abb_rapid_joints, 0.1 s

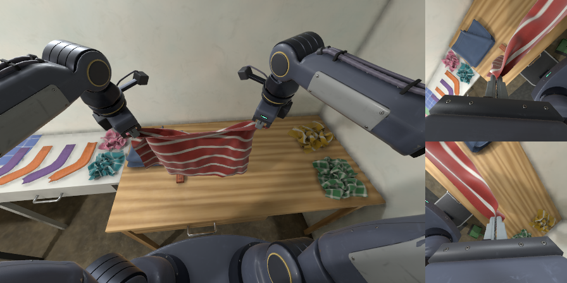R joints -4 0 21 95 -25 79 -29, 414 -189 1254, 26 0 -97, 79 -58 21, 3. L joints -30 0 -4 95 -25 79 -29, 415 181 1255, 26 1 -97, -79 -57 -22, 2. Torso joints 586. Base. Head -6 49. Camera 65 -11 1598, 65 -6 -76, -10 -100 0
T_ROB_R: MoveAbsJ [-3.9,-0.2,20.7,95.3,-24.7,79.4,-29.5], vmax, fine, tool0;
T_ROB_R: g_MoveTo 2.6;
T_ROB_L: MoveAbsJ [-29.6,-0.1,-4.4,95.4,-25.1,79.2,-29.1], vmax, fine, tool0;
T_ROB_L: g_MoveTo 2.5;
Set_torso [585.7];
Set_base [0.0,0.0,0.0];
Set_head [-5.7,48.8];

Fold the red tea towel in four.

T_ROB_R: MoveAbsJ [-4.0,-0.2,20.8,95.3,-24.8,79.4,-29.3], vmax, fine, tool0;
T_ROB_R: g_MoveTo 1.7;
T_ROB_L: MoveAbsJ [-29.6,-0.1,-4.5,95.4,-25.1,79.1,-29.2], vmax, fine, tool0;
T_ROB_L: g_MoveTo 0.2;
Set_base [-1.4,-39.9,-0.1];
